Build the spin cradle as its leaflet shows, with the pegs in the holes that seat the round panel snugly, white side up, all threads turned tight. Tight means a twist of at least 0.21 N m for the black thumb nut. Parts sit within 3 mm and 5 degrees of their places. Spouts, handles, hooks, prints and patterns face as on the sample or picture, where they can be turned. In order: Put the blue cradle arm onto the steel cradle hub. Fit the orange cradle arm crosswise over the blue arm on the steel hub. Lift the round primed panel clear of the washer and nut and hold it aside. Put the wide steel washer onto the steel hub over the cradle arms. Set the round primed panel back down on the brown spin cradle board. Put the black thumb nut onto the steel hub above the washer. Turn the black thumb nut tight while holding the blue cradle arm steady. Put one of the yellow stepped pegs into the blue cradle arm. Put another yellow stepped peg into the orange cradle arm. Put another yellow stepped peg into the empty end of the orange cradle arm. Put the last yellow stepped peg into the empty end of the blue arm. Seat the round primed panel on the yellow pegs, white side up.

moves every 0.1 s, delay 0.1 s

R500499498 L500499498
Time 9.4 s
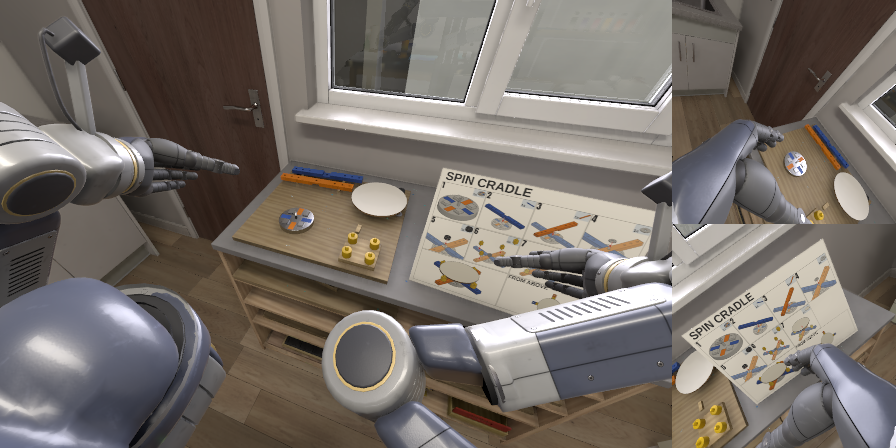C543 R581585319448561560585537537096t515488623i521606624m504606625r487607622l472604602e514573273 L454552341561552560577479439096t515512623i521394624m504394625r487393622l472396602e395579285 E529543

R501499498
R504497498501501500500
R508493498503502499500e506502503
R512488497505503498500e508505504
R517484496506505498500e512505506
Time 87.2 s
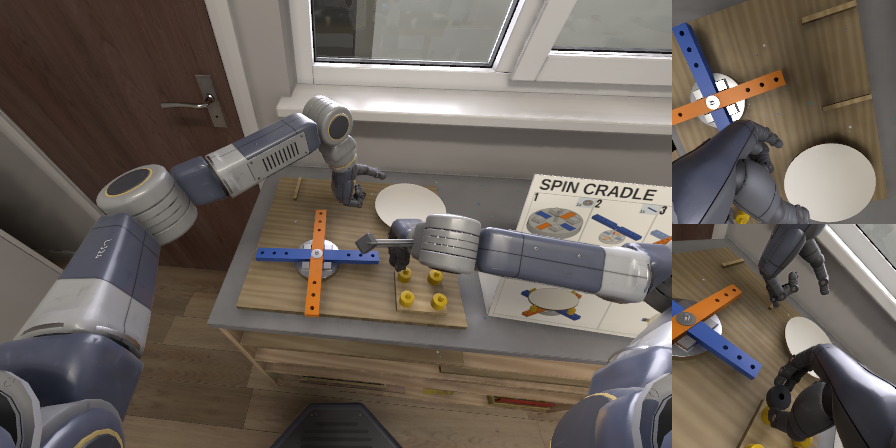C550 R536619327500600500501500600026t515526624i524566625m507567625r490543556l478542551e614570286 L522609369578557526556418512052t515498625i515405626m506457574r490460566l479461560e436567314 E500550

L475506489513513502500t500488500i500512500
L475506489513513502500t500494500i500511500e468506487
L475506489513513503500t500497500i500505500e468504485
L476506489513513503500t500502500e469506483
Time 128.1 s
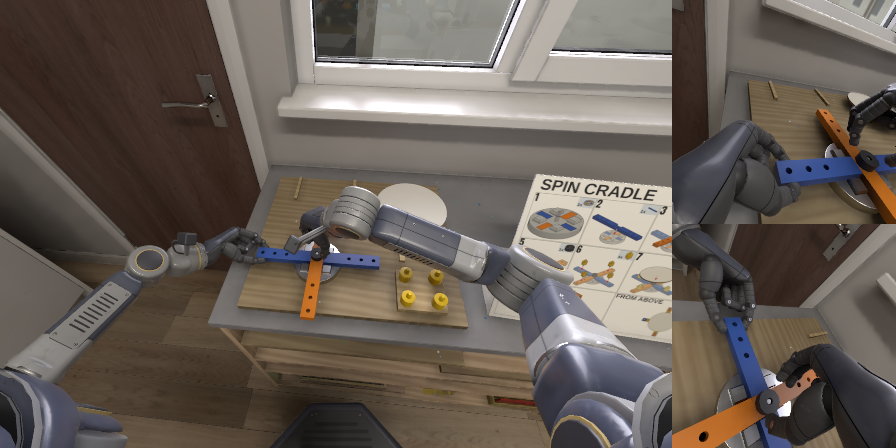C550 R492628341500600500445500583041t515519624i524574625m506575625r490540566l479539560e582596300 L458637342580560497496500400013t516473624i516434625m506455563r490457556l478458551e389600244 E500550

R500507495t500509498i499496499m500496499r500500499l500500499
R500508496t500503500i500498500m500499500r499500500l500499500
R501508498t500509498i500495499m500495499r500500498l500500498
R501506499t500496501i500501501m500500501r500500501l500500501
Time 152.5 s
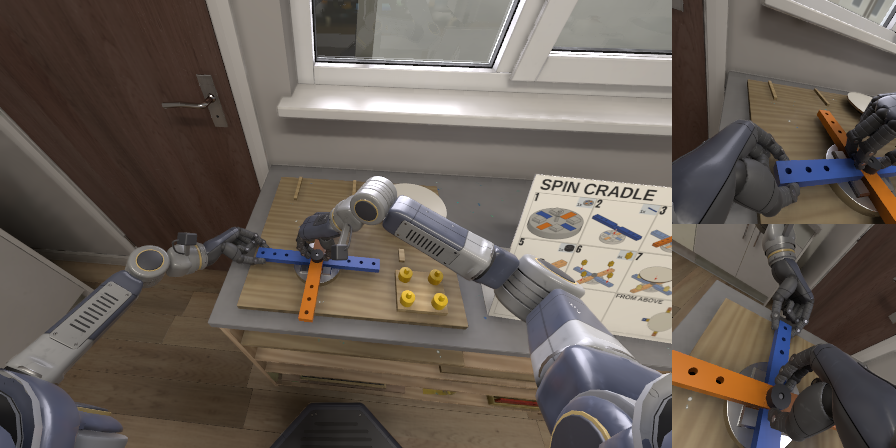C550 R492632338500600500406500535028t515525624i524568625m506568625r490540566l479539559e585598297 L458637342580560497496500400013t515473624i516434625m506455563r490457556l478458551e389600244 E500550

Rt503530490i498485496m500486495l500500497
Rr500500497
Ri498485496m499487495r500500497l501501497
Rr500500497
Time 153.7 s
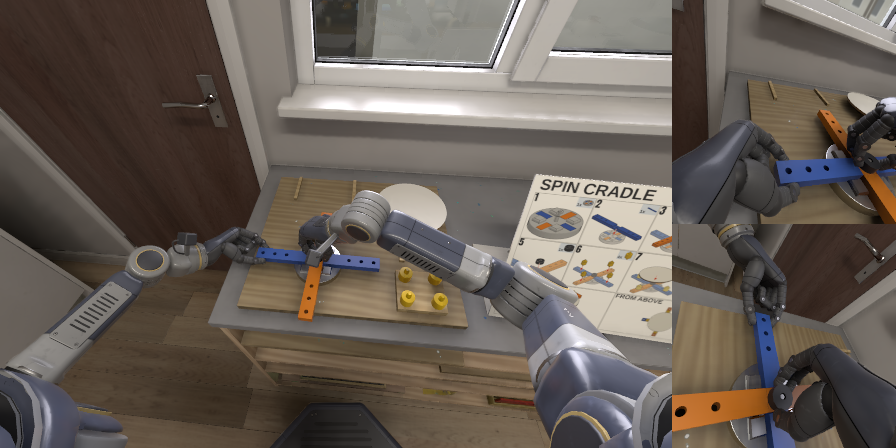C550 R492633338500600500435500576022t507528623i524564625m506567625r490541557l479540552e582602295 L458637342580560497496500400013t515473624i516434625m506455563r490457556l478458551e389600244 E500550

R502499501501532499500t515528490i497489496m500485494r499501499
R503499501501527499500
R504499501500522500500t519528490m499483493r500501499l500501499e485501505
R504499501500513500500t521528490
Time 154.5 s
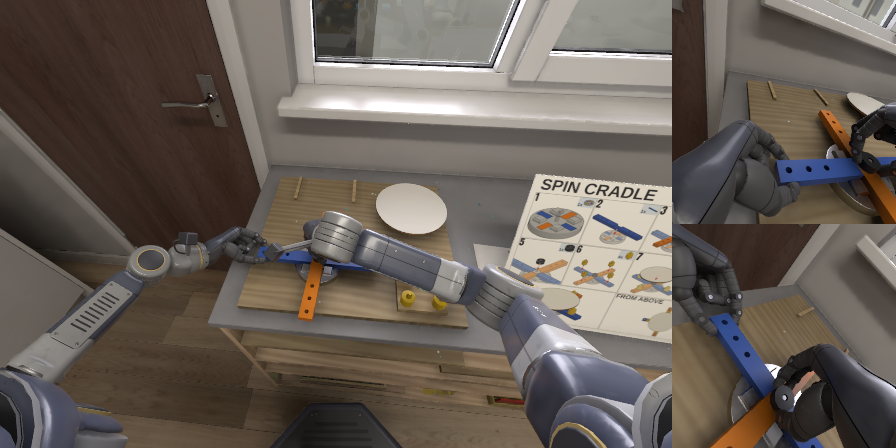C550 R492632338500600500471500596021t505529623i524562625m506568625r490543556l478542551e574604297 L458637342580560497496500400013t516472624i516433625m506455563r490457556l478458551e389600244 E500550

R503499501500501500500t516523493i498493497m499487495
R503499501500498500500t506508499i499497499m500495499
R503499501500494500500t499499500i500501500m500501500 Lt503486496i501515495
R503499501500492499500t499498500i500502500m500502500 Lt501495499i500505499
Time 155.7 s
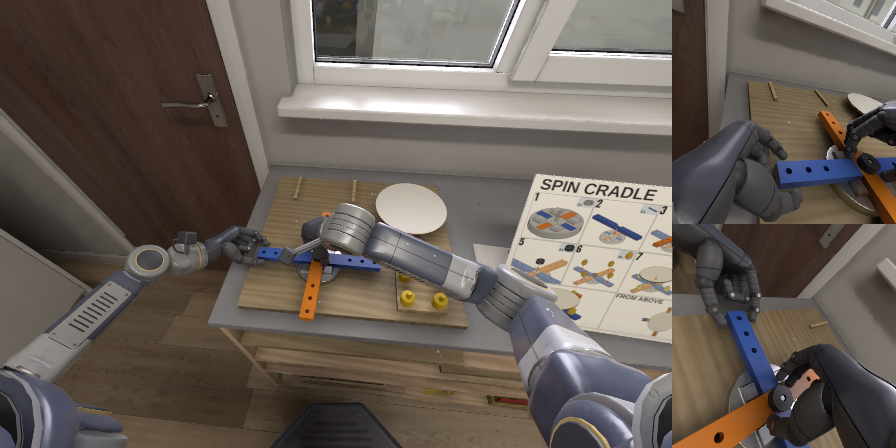C550 R492632338501600500452500588042t514519624i524575626m506575626r490540564l478540557e578604296 L458637342580560497497500400026t515481624i516424626m506457570r490459560l478460554e389599244 E500550

Rr500500502 Li499500500m500499504r500500502l500500502
Rt501500500 Lr500500502l500500502
Rl501500501 Lr500500502
R501499498r500500501 Lm500500501
R501499497 Lr500500502l501500501
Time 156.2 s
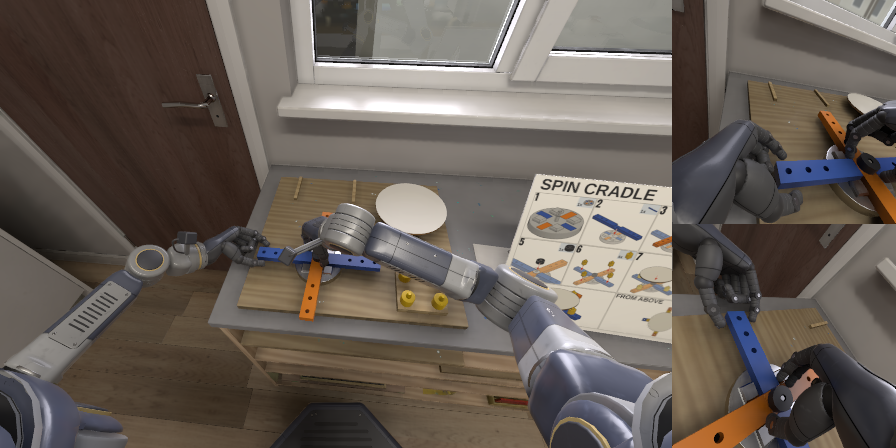C550 R492632338501600500452500588041t515519624i523575626m506575626r490540566l479540559e578604296 L458637342580560497497500400027t515482624i515424626m506456574r490459564l478460558e389599244 E500550

Rl500499501 Ll501500501
hold
Lr500501501l500500501
hold
R501495499 L501494499
R501488499 L501485499
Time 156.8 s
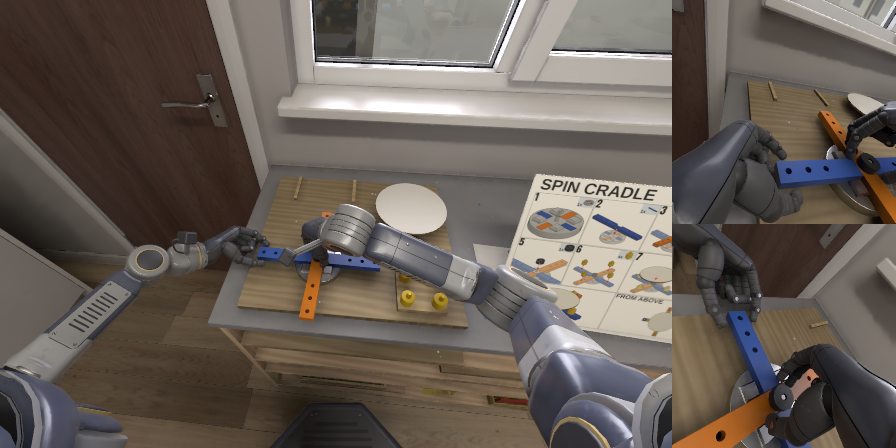C550 R492632338501600500452500588041t515519624i523575626m506575626r490540566l479539560e578603296 L458636342580560497497500400027t515482624i515424626m506456574r490460566l478460559e389599244 E500550

R507484498500499501500t500501500i500499500m500499500e506491504 L500477499502499500500
R518486495500497501500 L497474500506497500500
R532489492500495500500 L493468501510494499500e498496487
R543491490500493500500 L491461502513493499500e498496484
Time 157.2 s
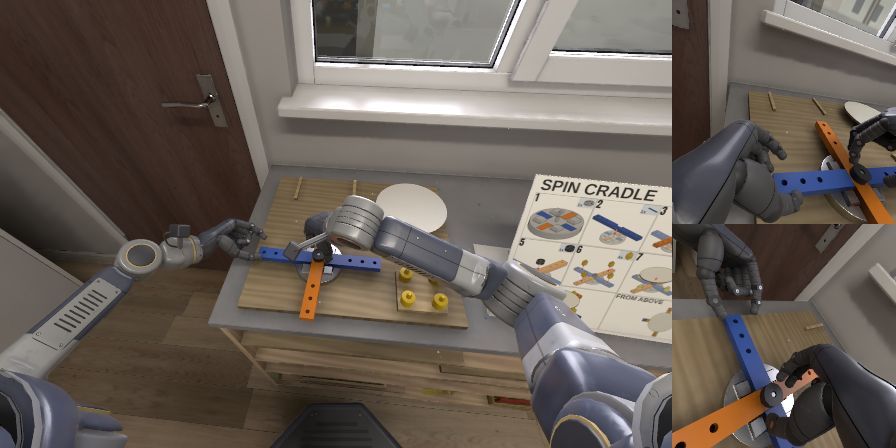C550 R498626337500600500450500586040t515519624i523574626m506574625r490540566l479539560e586602294 L457627343580560504500506400027t515482624i515424626m506456574r490460566l478460559e387596241 E500550

R549494489500493500500 L491456502515492500500
R551497488499493500500 L490455503515491499500
R551499488499492500500 L491459503514492499500
R552499489500492499500e534500458 L493467502511494499500e499497492
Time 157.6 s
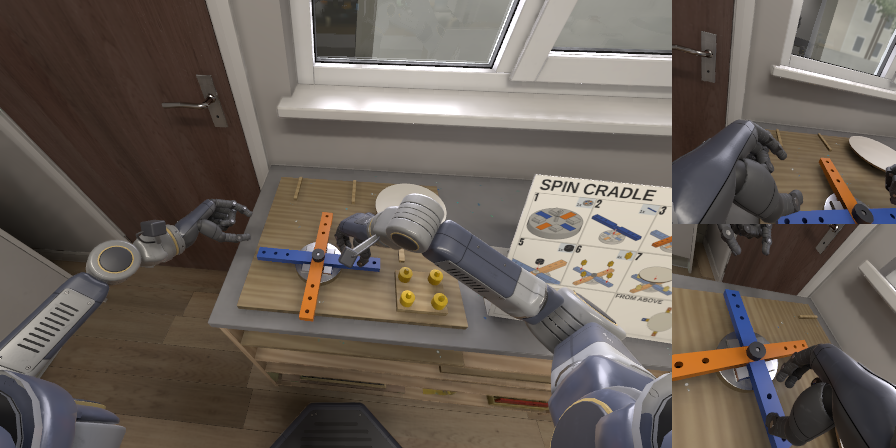C550 R516624333500600500442499581040t515520624i523574626m506574625r490540566l479539560e598604283 L452610345579557524511525404027t515482624i515424626m506456574r490460566l478460559e386595235 E500550

R550500489500492499500e529498458 L496478501507496499500
R547501489499493500500e523499460 L498490500
R538503492499494500500 L500497499501499500500
R526505495500496499500
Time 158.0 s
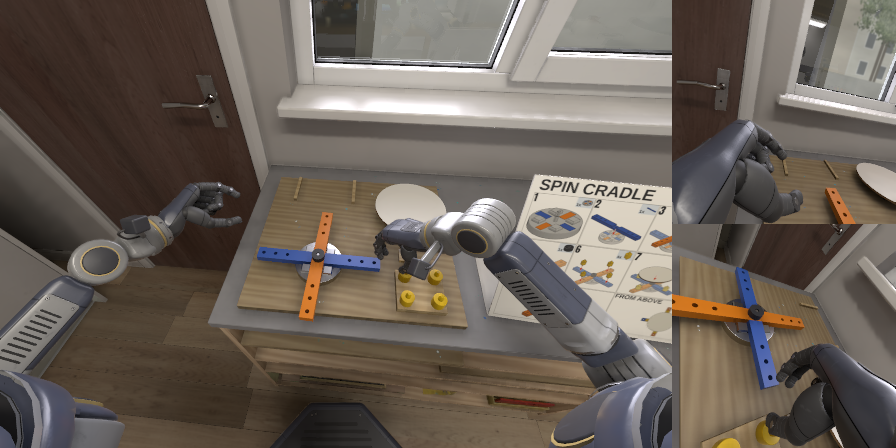C550 R538625328500600500432500574040t515520624i523574626m506574625r490540566l479539560e610604263 L450600347577553535518536408027t515482624i515424626m506456574r490460566l478460559e385593233 E500550

R514505497500498499500
R505503498
hold
L500500499
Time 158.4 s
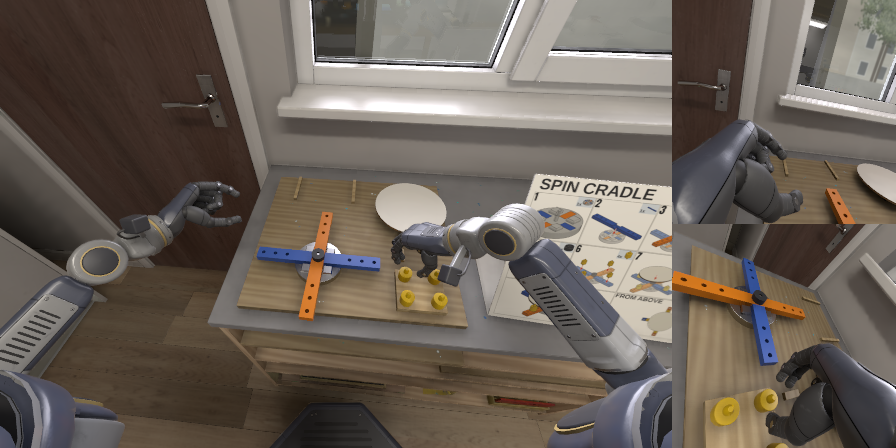C550 R545626327500600500429500571040t515520624i523574626m506574625r490540566l479539560e612605257 L450599347577553536518536408027t515482624i515424626m506456574r490460566l478460559e385593233 E500550

hold
R501503499
R500510499
R500516500
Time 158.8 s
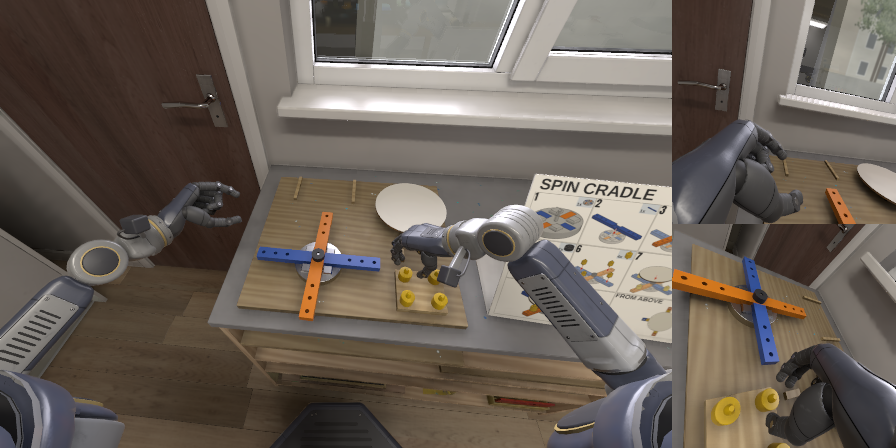C550 R545628327500600500430500571040t515520624i523574626m506574625r490540566l479539560e612606256 L450600347577553536518536408027t515482624i515424626m506456574r490460566l478460559e385593233 E500550

R500519500
R500517499
R500512499
R500507499
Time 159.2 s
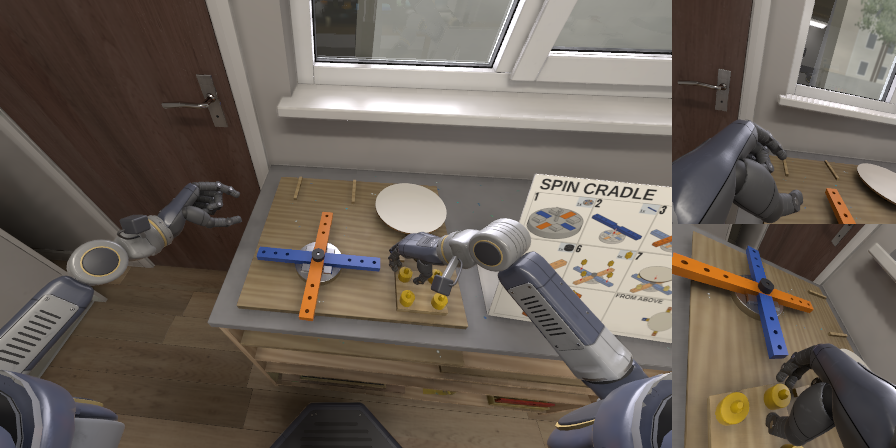C550 R545635327500600500430500571040t515520624i523574626m506574625r490540566l479539560e610609253 L450600347577553536518536408027t515482624i515424626m506456574r490460566l478460559e385593233 E500550

hold
hold
Rt500503500i500495500m500495500
Rt500511500i500489500m500489500
Rt500506499i500496499m500497499r500500499
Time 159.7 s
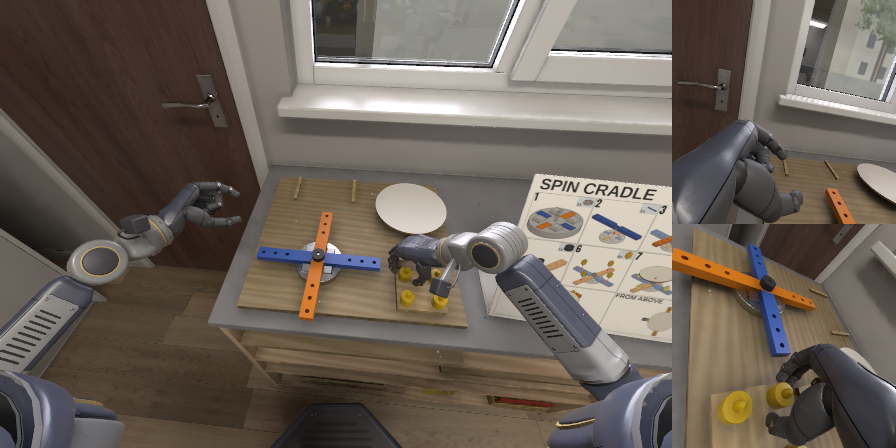C550 R545636327501600500430500571038t515520624i523573626m506573626r490540566l479539560e609609252 L450600347577553536518536408027t515482624i515424626m506456574r490460566l478460559e385593233 E500550

Rt500501500i500497500m500497500r500500499
Rt500502499i500497499m500497499
Rt501514497i499490498m500491498r500500498l500500498
Rt502524493i498486496m499487495r500500497l501500497
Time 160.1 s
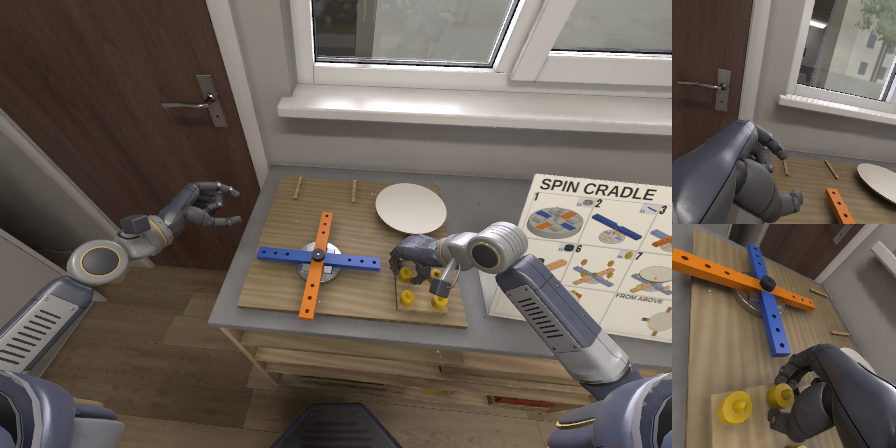C550 R545636327501600500430500571027t515525624i524567625m506567625r490540566l479539560e609609252 L450600347577553536518536408027t515482624i515424626m506456574r490460566l478460559e385593233 E500550

Rt503527491i498486496m499487495
Ri498486496m499487495r500500497l501501497
Rr500500497
Ri498485495l501500498
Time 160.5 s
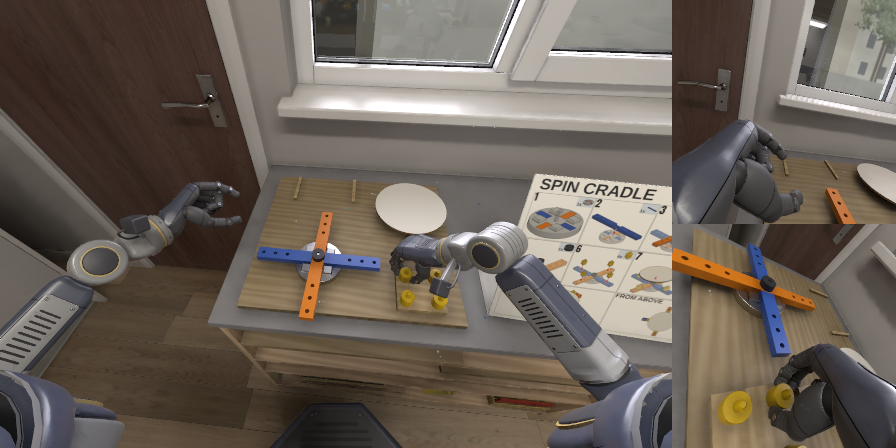C550 R545636327501600500430500571022t515528624i524565625m506564625r490540562l479540556e609609252 L450600347577553536518536408027t515482624i515424626m506456574r490460566l478460559e385593233 E500550

Rr500500497l500500498
hold
R500499499t502525491i498486495m500488495r500501497l500500498
R500496499
R500492499i498486496l500501498
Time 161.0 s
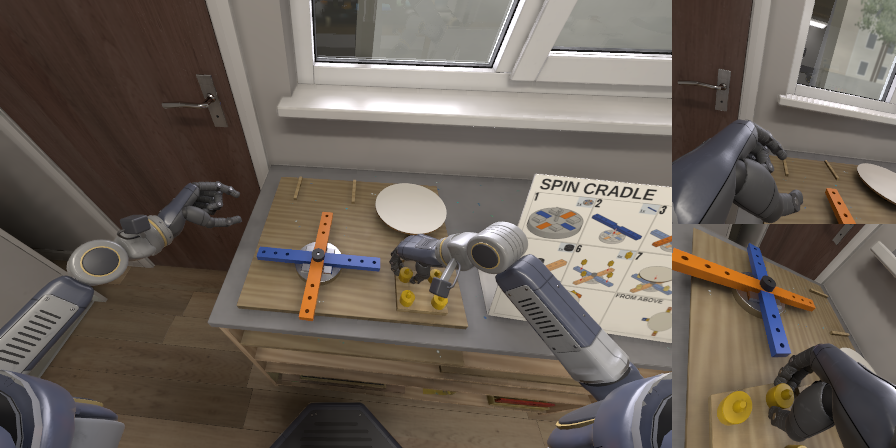C550 R545636327500600500430500571022t515528624i524565625m506564625r490540558l479540553e609609252 L450600347577553536518536408027t515482624i515424626m506456574r490460566l478460559e385593233 E500550

R500488499
R499486500t502524492i498487496m500489495r499501499
R490488503e502493516
R479490506t502523493m500489496r500501499l500501499e498493525
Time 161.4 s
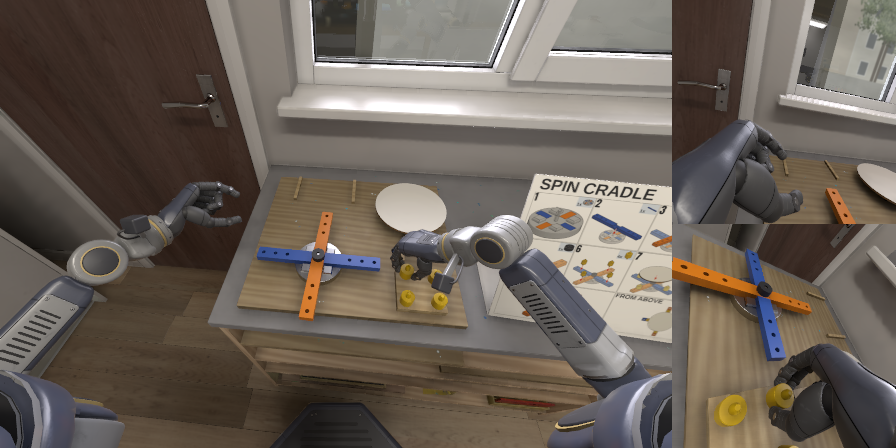C550 R544632327501600500430500571022t515528624i524565625m506564625r490541557l478541551e610608255 L450600347577553536518536408027t515482624i515424626m506456574r490460566l478460559e385593233 E500550

R469490509t502522493r500502499e492494535
R462489512i498488496m500490496e487494541
R461490512t502522493e484493540
R465493510e483493534
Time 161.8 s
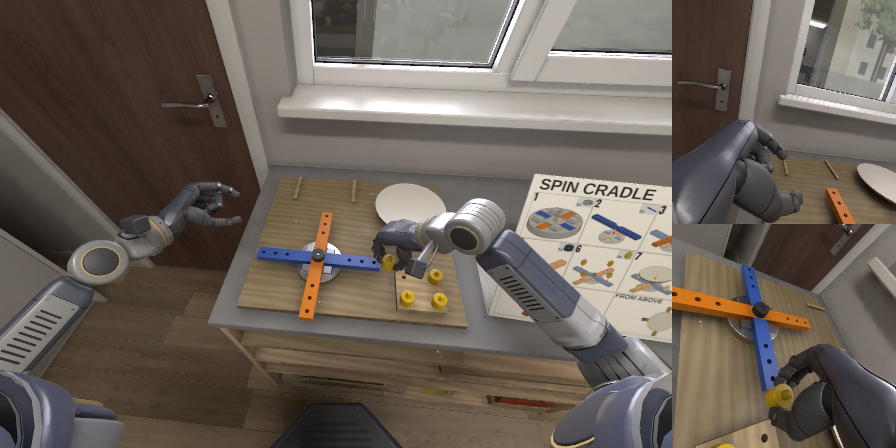C550 R532628332501600500430501571022t515527624i524565625m506564625r490543556l478542551e607605269 L450600347577553536518536408027t515482624i515424626m506456574r490460566l478460559e385593233 E500550

R475497506e487497522
R486501503e492500511
R495502501
hold
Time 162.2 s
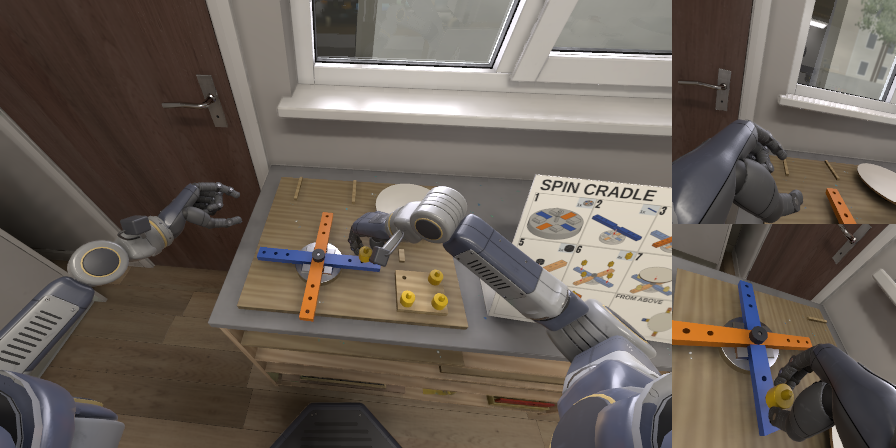C550 R520626335501600500430501571022t515527624i523565625m507564625r490543556l478542551e602603280 L450600346577553536518536408027t515482624i515424626m506456574r490460566l478460559e386593233 E500550

hold
hold
R500502500499500501500
R500504500498500502500
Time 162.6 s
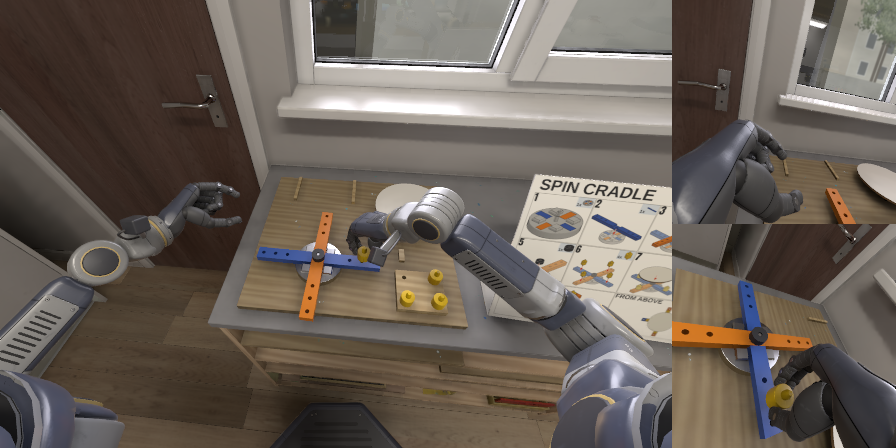C550 R520627335500600499430500571022t515527624i523565625m507564625r490543556l478542551e601603280 L450600347577553536518536408027t515482624i515424626m506456574r490460566l478460559e386593233 E500550

R500506500498500502500
R501508500
R501509500
R501509499
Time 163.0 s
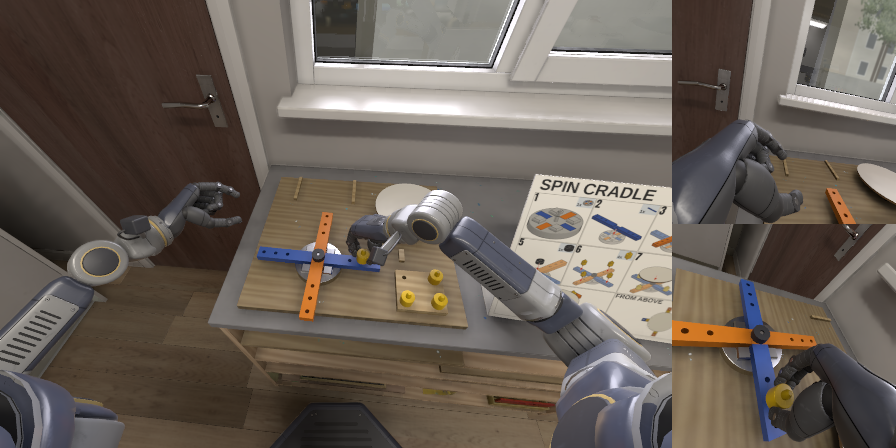C550 R520630336498600497430500571022t515527624i523565625m507564625r490543556l478542551e601605279 L450600347577553536518536408027t515482624i515424626m506456574r490460566l478460559e385593233 E500550

R501511499
R501512499
R500512499t502524492i499487496m499489496
R501511499
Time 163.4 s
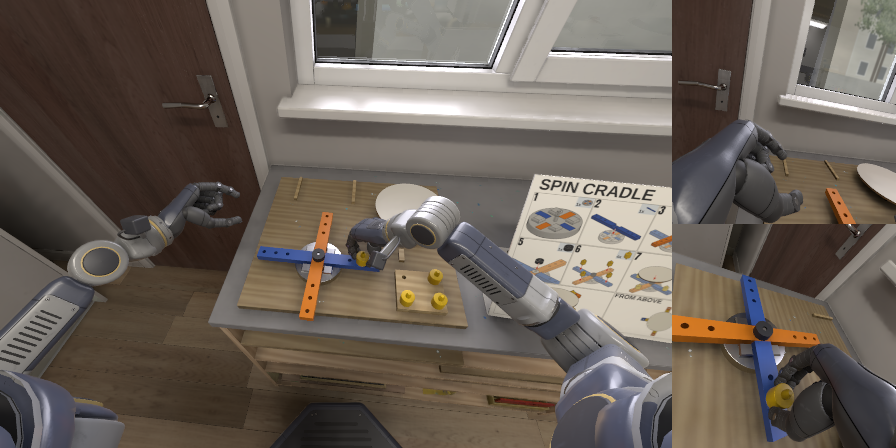C550 R520633336498600498430500571022t515527624i523564625m507564625r490543556l478542551e600606277 L450600347577553536518536408027t515482624i515424626m506456574r490460566l478460559e386593233 E500550

R501511499t503526491i498487496m499488495
R501509499
R500504498
R500500498i498487496
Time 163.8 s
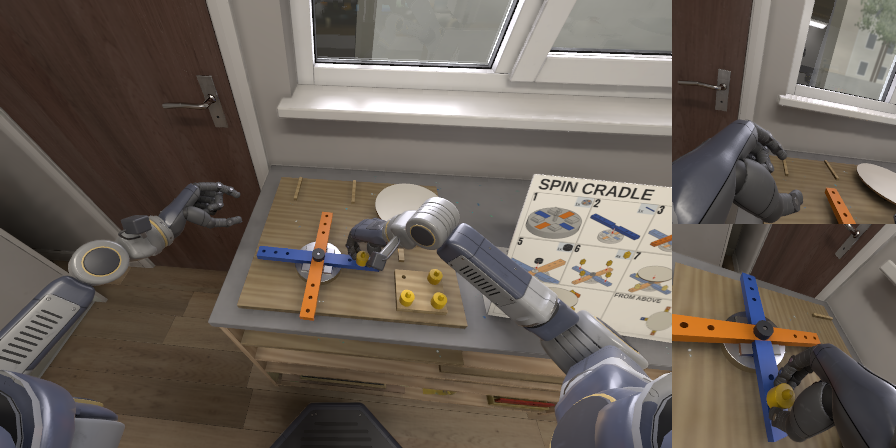C550 R519633337498600498430499571021t514528624i524564625m506564624r490543556l478542551e600607277 L450600347577553536518536408027t515482624i515424626m506456574r490460566l478460559e385593234 E500550

R501500499
hold
hold
hold
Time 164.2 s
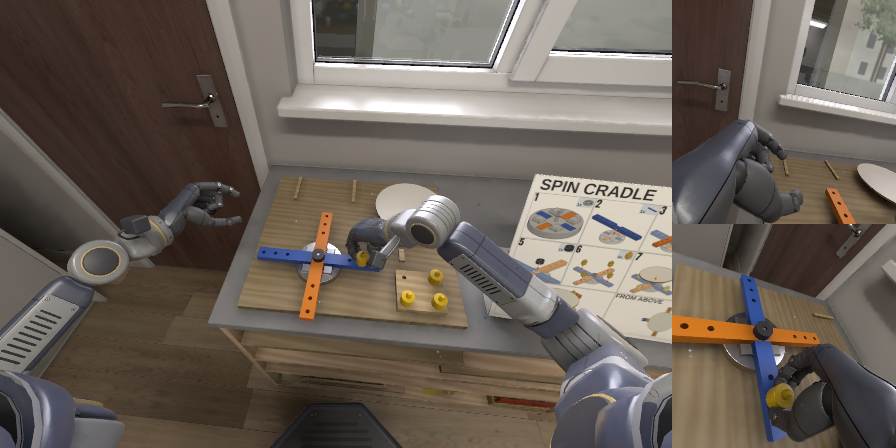C550 R520632336498600498430500571021t515528624i524564625m506564625r490543556l478542551e600606277 L450600347577553536518536408027t515482624i515424626m506456574r490460566l478460559e385593233 E500550

Rt502519494i498490497m500491497
R501500499t501507499i499496499m500497499
R501499499t500499500i500501500m500501500
Rt500498500i500502500m500502500
Rt500497500i500503500m500503500
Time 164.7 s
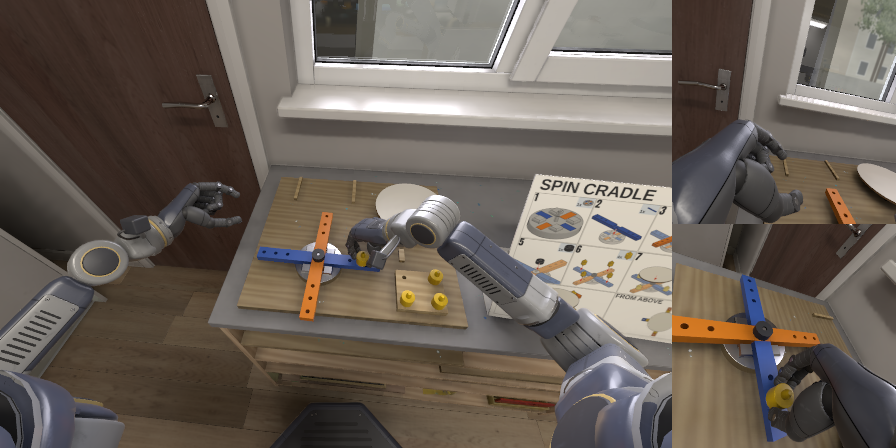C550 R520632336498600498430501571025t515526624i524566625m506566625r490543556l478542551e600606277 L450600347577553536518536408027t515482624i515424626m506456574r490460566l478460559e386593233 E500550

Rt500496500i500504500m500504500
Rt500494500i500507500m500507500r500498504l500499504
Rr500499503l500499503
R500499499r500498507l501498506
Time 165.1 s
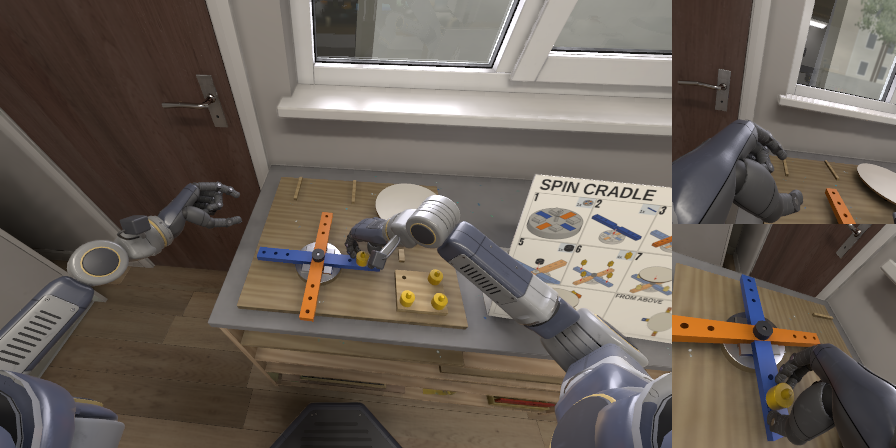C550 R520632336498600498430501571035t514521624i524572625m506571625r490542558l478541552e600606277 L450600347577553536518536408027t515482624i515424626m506456574r490460566l478460559e385593233 E500550

R500497499r500499504l500500503
R500491499m501501500r500500504l500500503
R501484499r500500502l500500502
R501478499r500500502e503486513
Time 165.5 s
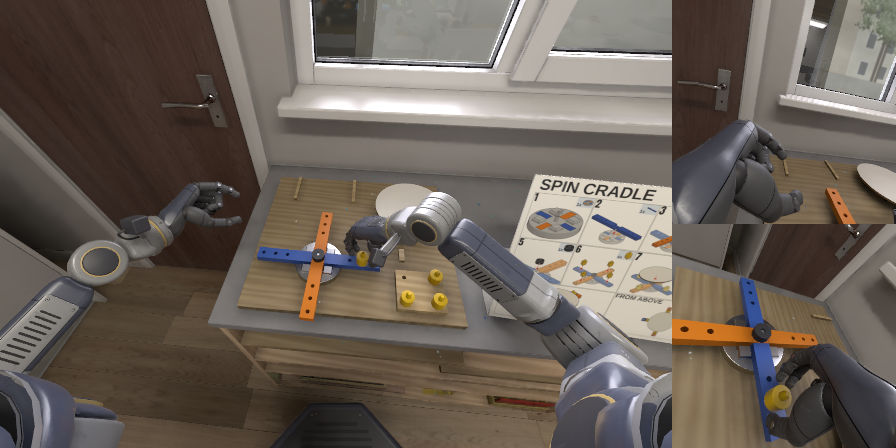C550 R519630336498600497430501571040t514519624i524574625m506574625r490541563l478540557e600606278 L450600347577553536518536408027t515482624i515424626m506456574r490460566l478460559e385593233 E500550

R502476497500499500500i499500500r500500502
R508480491500497500500r500500502l501500501
R515487484500495500500r500499501
R524492477501493500500r500499501
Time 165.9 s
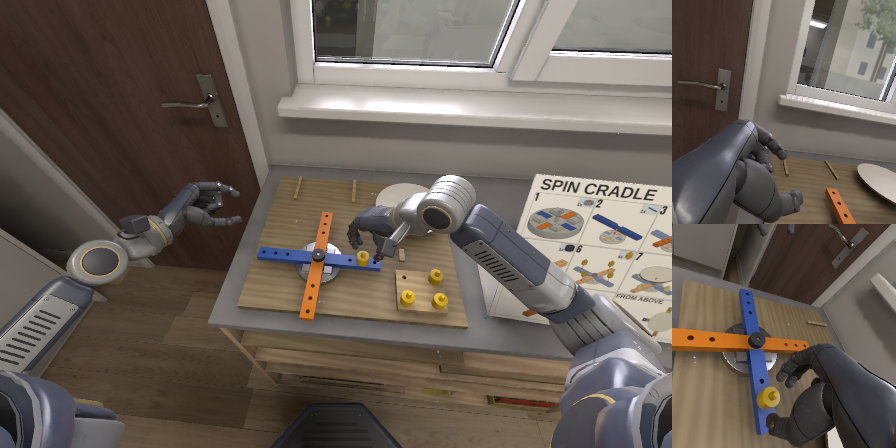C550 R523620332499600498427501568040t514519624i523574625m507574625r490541566l479540559e604601279 L450600346577553536518536408027t515482624i515424626m506456574r490460566l478460559e386593233 E500550

R530495471501491499500l500499501
R532498467501490499500
R532503467501490500500
R528509471500491500500e510507455
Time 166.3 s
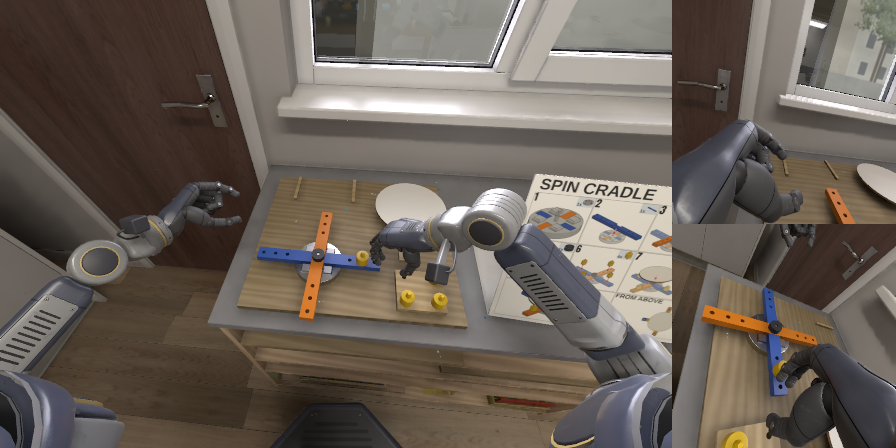C550 R536620319499600500418499557040t514519624i523574625m507574625r490540566l478539559e611604262 L450599347577553536518536408027t515482624i515424626m506456574r490460566l478460559e385593233 E500550

R523514477500493499500e506506461
R515516485500495499500
R508514491
R503507496500499500500
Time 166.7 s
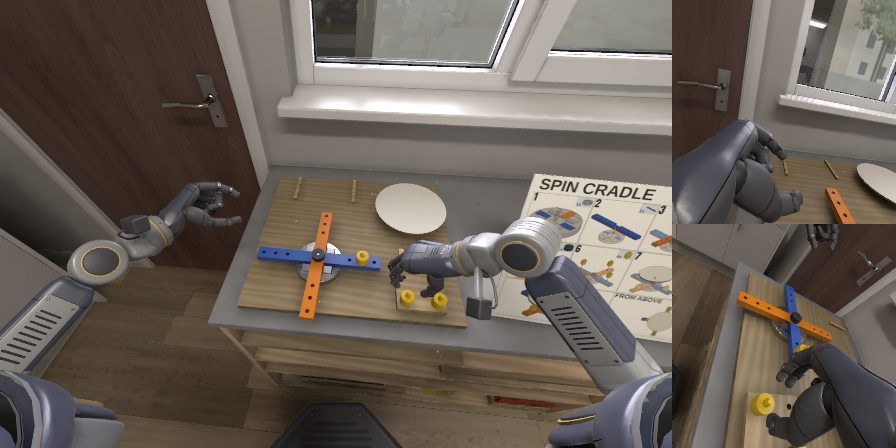C550 R543626312500600500414500551040t514519624i523574625m507574625r490540566l478539559e612607248 L450600347577553536518536408027t515482624i515424626m506456574r490460566l478460559e385593233 E500550

hold
hold
R501507500
R501515500
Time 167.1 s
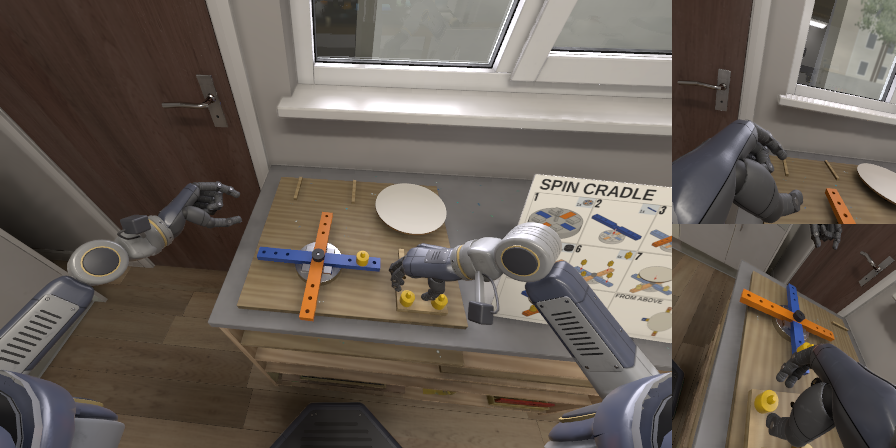C550 R543627312500600500413500550040t514519624i523574625m507574625r490540566l478539559e612608247 L450600347577553536518536408027t515482624i515424626m506456574r490460566l478460559e385593233 E500550

R500518500
R499518499
R500515499
R501510499
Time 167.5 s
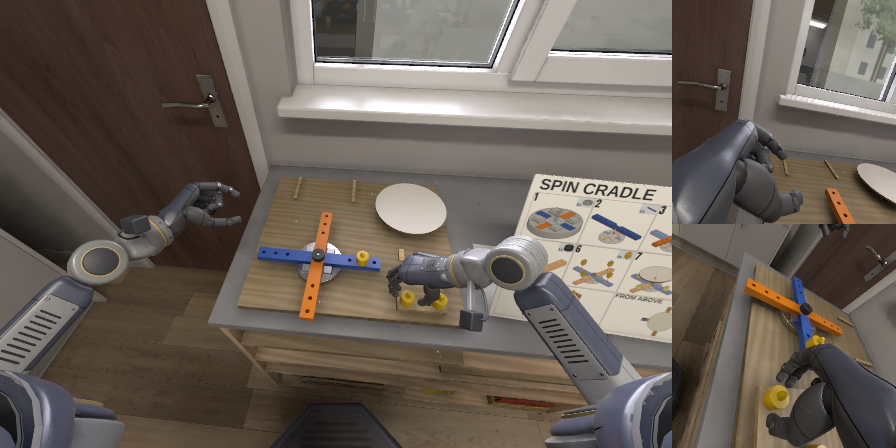C550 R543635312500600500414500550040t514519624i523574625m507574625r490540566l478539559e609611243 L450600347577553536518536408027t515482624i515424626m506456574r490460566l478460559e385593233 E500550

hold
R500501499
Rt501503500i500496500m500496500
Rt501511500i500489500m500489500
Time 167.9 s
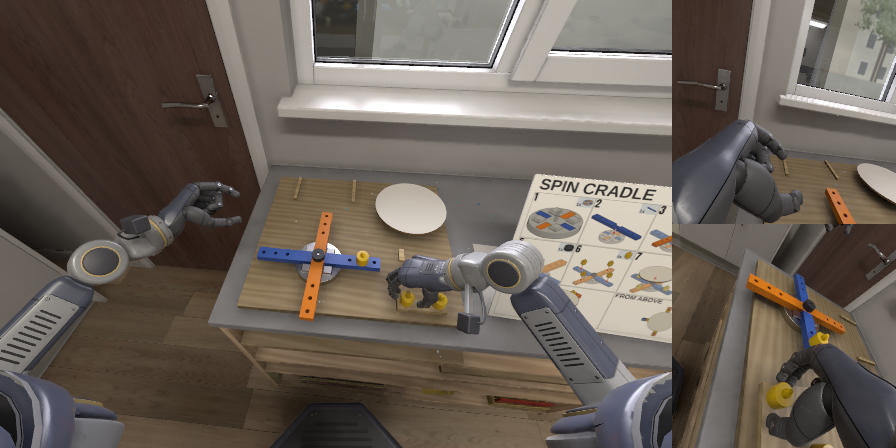C550 R543637312500600500414500550039t515519624i523573625m507573625r490540566l478539559e608612242 L450600347577553536518536408027t515482624i515424626m506456574r490460566l478460559e385593233 E500550

hold
Rt500506499i500497499m500498499r500500499
Rt501514496i499494497m499495497r500500497l501501498
Rt502524492i498489496m499490495
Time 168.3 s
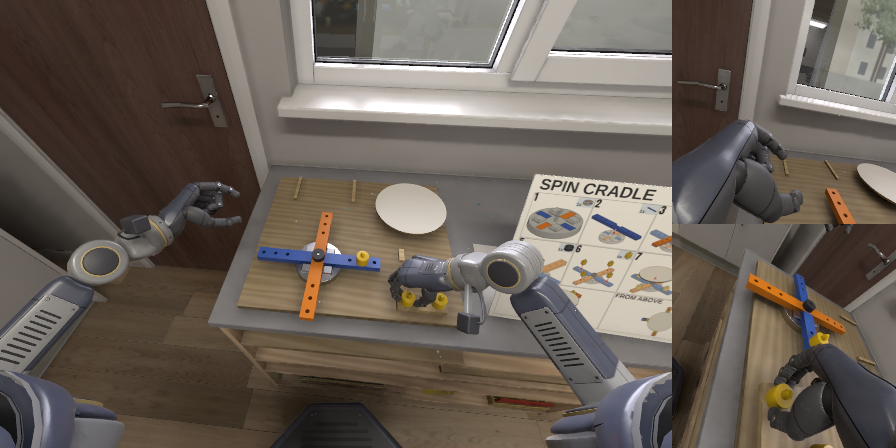C550 R543637312500600500414500550025t515526624i524567625m507567625r490540566l478539559e608612242 L450600347577553536518536408027t515482624i515424626m506456574r490460566l478460559e385593233 E500550

Rt503525491i498487496m499488495r500500497l501501497
Ri499486496m500488496r500500497
Rr500500497l500500498
Rt502523492r500500497l500500498
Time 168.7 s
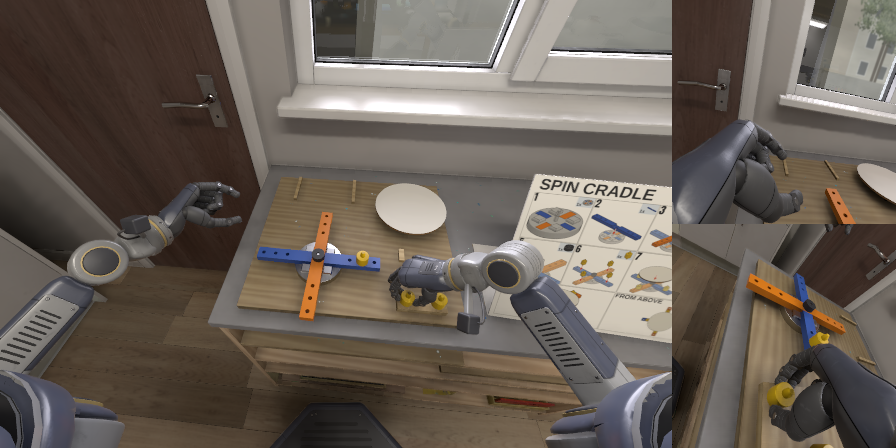C550 R543637312500600500414500550022t515529623i524566625m506566624r490540561l479540556e608612242 L450600347577553536518536408027t515482624i515424626m506456574r490460566l478460559e385593233 E500550

Rr500500497l500500498
R500499499
R500496499r500501497l500501498
R500492499
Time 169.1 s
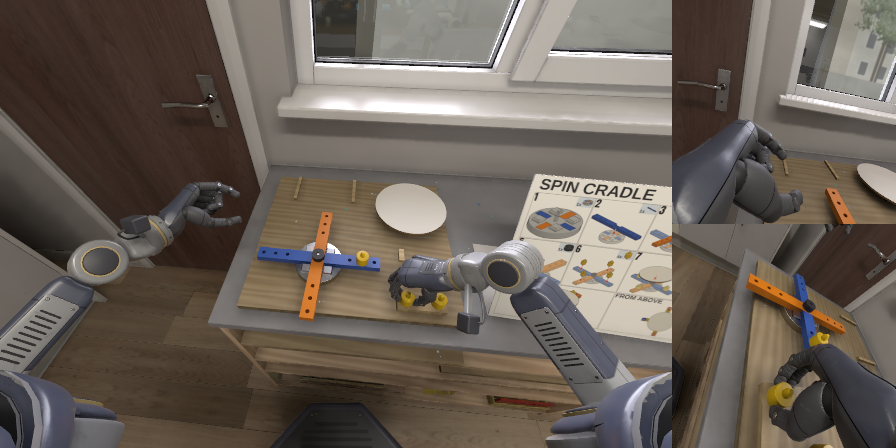C550 R543636312500600500414500550022t515529623i525566625m507566625r490540559l479540554e608612242 L450600347577553536518536408027t515482624i515424626m506456574r490460566l478460559e385593233 E500550

R501488500
R499486499r499501499l500501498
R487489499
R474493499
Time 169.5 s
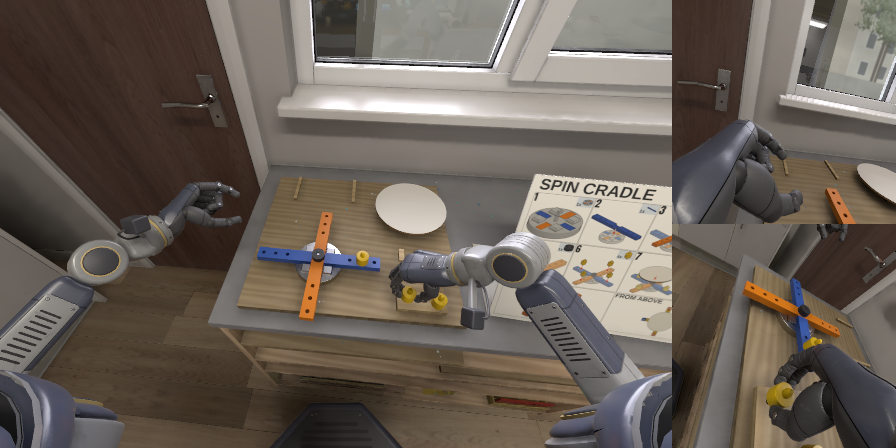C550 R541631312500600500414500550022t515529623i525566625m507566625r490541557l478542551e609610247 L450600347577553536518536408027t515482624i515424626m506456574r490460566l478460559e385593233 E500550

R462494499t503524491i497486496r500502499
R453494498e488501541
R449493498500500500500
R449492498
